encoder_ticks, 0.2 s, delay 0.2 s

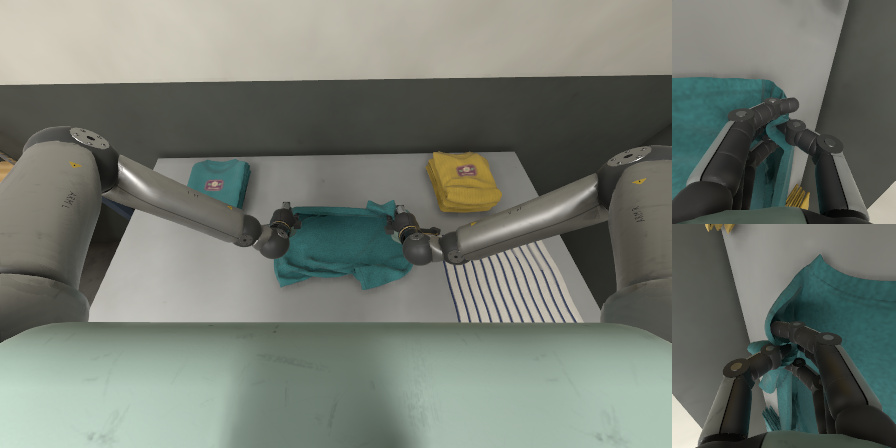R joints 79 39 -144 113 25 -65 -75, 536 -196 869, 78 0 -62, -62 -2 -78, 0, tips 0 0 141, 23 -5 141, 0 15 149, -23 -3 142. L joints 81 29 -141 107 3 -68 -49, 559 157 855, 79 1 -62, 62 1 79, 0, tips 0 -1 141, 23 6 141, 0 -15 149, -23 3 142. Torso joints 834. Base. Head 0 60. Camera 121 0 1544, 50 0 -87, 0 -100 0
2949,2492,412,3335,2335,1304,1198,0,0,0,141,23,-5,141,0,15,149,-23,-3,142,2968,2375,441,3267,2078,1275,1494,0,0,-1,141,23,6,141,0,-15,149,-23,3,142,834,0,0,2048,2049,2732

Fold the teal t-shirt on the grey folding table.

2888,2467,373,3306,2594,1302,1012,0,0,13,132,23,-5,142,0,-6,141,-23,-6,141,2958,2350,377,3260,2244,1240,1402,0,0,-15,133,23,7,141,0,8,140,-23,6,141,834,0,0,2048,2049,2731
